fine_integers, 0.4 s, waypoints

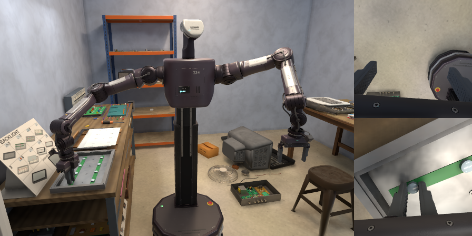R 354 -627 787, 0 0 -100, -96 27 0, 16. L 439 455 897, 0 0 -100, 0 -100 0, 110. Base. Camera 1389 -158 1418, -95 6 -30, 7 100 -1
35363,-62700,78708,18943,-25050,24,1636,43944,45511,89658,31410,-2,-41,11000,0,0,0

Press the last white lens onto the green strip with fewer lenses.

35322,-62656,78746,18941,-25054,22,2851,43890,45487,89717,31409,-1,-38,11000,-2,-2,-1
